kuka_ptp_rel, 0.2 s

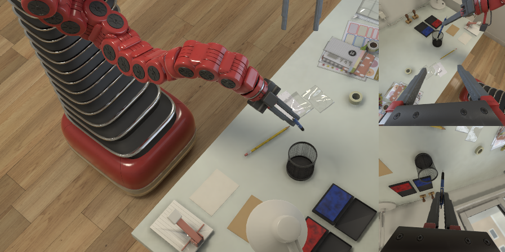R joints -38 20 22 17 32 -29 30, 802 29 222, 65 27 -71, 5 92 39, 9. L joints 79 29 -34 9 37 -36 139, 663 253 296, 32 -56 -77, -73 -66 17, 80. Torso joints 614. Camera 1178 -673 1530, -38 34 -86, 76 64 -9

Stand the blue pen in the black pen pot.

R: PTP_REL {A1 -1.88, A2 1.40, A3 -1.11, A4 -1.46, A5 -7.05, A6 0.26, A7 -9.01}
R: GRIP(6.1)
